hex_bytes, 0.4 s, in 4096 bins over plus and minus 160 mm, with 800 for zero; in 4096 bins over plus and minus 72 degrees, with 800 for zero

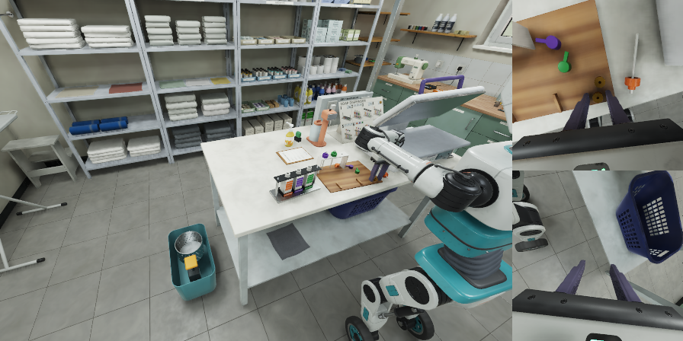R 1112 882 801, -16 93 33, 18 -30 94, 60. L 682 738 912, 0 100 0, 98 0 20, 40. Base. Camera 1610, 2 61 79, 100 -3 0

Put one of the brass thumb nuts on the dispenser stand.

8008008008008008008867FC803804800800800FFF800800800
